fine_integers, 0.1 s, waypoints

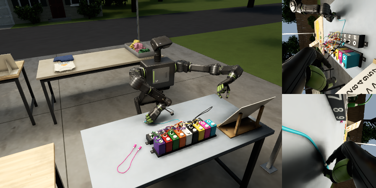R 392 -250 13, -45 -58 -68, 79 -62 0, 1, tips 15 34 124, 16 58 125, 6 44 67, -10 40 59, -21 40 53. L 608 259 240, 65 -29 -70, 41 91 0, 13, tips 15 -27 124, 16 -66 126, 7 -44 74, -10 -40 66, -21 -39 59. Base. Camera 1524 -659 935, -83 27 -49, 33 94 -4
39243,-25031,1283,23365,11376,-10096,129,1488,3438,12405,1584,5753,12546,607,4379,6683,-967,4038,5913,-2133,4011,5335,60829,25929,24011,4866,23031,-2070,1299,1499,-2707,12421,1551,-6645,12550,665,-4366,7395,-956,-4013,6600,-2106,-3876,5945,0,0,0

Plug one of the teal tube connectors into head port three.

39246,-25035,1267,23371,11382,-10096,0,1580,4193,12202,1685,5004,12370,607,4479,6483,-980,4028,5902,-2133,4111,5235,60850,25875,24016,4883,23061,-2043,1308,1501,-2772,12422,1543,-6665,12549,662,-4393,7360,-960,-4018,6599,-2085,-3870,5950,11,-12,4
